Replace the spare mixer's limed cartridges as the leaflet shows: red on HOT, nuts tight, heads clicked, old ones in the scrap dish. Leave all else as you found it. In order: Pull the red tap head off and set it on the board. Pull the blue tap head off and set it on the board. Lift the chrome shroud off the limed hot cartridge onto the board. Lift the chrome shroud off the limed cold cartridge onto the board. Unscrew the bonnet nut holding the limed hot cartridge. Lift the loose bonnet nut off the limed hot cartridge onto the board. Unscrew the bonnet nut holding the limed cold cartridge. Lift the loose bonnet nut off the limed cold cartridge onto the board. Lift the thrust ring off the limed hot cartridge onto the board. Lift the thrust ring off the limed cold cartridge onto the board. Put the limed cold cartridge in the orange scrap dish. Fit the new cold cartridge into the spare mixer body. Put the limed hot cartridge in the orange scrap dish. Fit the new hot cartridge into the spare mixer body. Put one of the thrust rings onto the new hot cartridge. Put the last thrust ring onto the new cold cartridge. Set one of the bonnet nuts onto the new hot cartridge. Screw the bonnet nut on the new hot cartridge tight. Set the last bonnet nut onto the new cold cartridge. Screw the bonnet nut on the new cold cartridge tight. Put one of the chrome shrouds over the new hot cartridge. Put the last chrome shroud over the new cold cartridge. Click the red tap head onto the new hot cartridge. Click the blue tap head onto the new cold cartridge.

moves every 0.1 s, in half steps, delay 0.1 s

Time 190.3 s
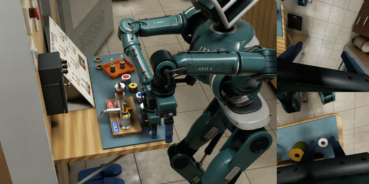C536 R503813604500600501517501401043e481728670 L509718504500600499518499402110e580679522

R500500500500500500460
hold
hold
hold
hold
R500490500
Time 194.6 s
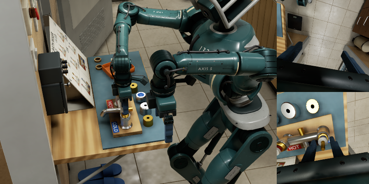C536 R475787613500600501517501401038e480718686 L509718504500600499518499402110e580679522

R500440504500500500521
R504440528500492500500
R507446555500482500500
R510466581500476500500
R511488594500476500500e514494593
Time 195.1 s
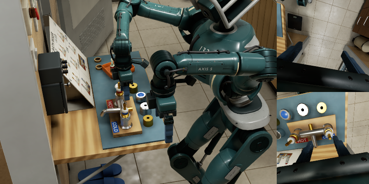C536 R476772620500600500525500403059e482711693 L509718504500600499518499402110e580679522

R512504601502476499500e520502599
R512512601502476499500e524510598
R512520601502476499500e528518594
R511526599502476499500
R511532596500476500500
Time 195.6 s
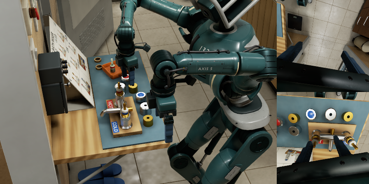C536 R479774647500600500546500411059e488712718 L509718504500600499518500402110e580679522

R511538594500478500500
R510546590502478499500
R509554588502476499500
R508564578502476499500e550534562
R507572567500478500500e546532550
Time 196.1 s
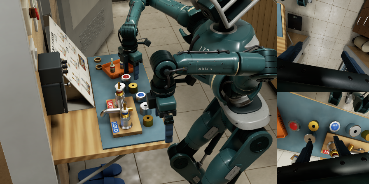C536 R482786671500600500564500423059e500722741 L509718504500600499518500402110e580679522

R503570544501478502500
R503562526501478502500
R500536509500486500500
hold
hold
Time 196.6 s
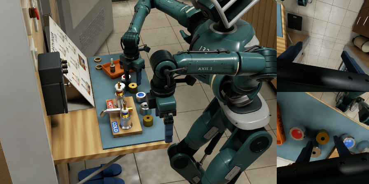C536 R483801679500600500576500435059e506729749 L509718504500600499518499402110e580679522

hold
R500500500
R500504500
R500522500
R499540498
R500550500
R500548500
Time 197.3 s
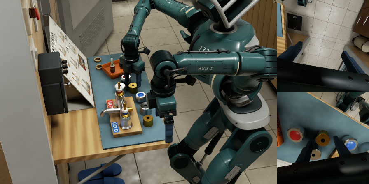C536 R483805679500600500576500435059e506730748 L509718504500600499518499402110e580679522

R500534500
R497516499
hold
R500500500
R500500500500500500460
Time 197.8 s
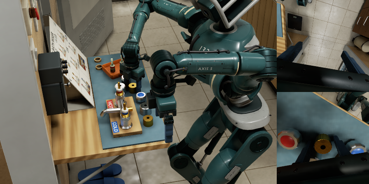C536 R483812679500600500576500435059e504733747 L509718504500600499518499402110e580679522

R500500500500500500460
R500500500500500500460
R500500500500500500460
R500500500500500500490
R500500500500500500490
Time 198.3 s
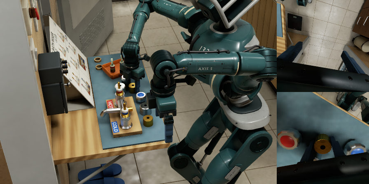C536 R483812679500600500576500435042e504733747 L509718504500600499518499402110e580679522

R500500500500500500490
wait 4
R500482500
R501464502
R500450500e508474507
R502440499500496500500
R499424494502484499500
